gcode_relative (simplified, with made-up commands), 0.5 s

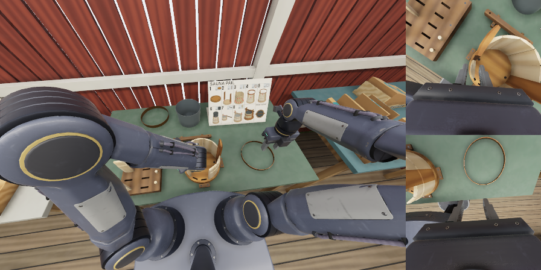R 298 -337 259, 0 0 -100, 0 -100 0, 45. L 311 34 177, 37 21 -91, 50 -87 0, 26. Base. Camera 43 -11 771, 57 -7 -82, -13 -99 0

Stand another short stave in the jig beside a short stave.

T1 G91 G1 X-0.3 Y0.2 Z0.2
T2 G91 G1 X-43.4 Y85.6 Z26.9 A-4.1 B6.8 C18.4 S26.3
